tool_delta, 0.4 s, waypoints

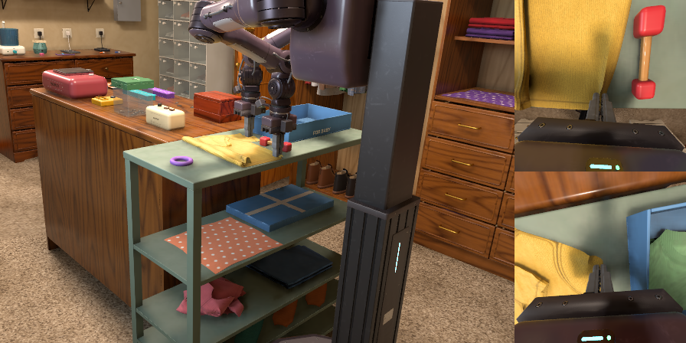R -9 447 1710, 0 100 1, 77 0 64, 2. L 86 448 1484, 0 100 0, 76 0 64, 4. Base. Camera 1362, 2 33 94, 100 -5 0

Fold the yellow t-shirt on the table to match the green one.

R500497492500499499504 L501498496497500500502
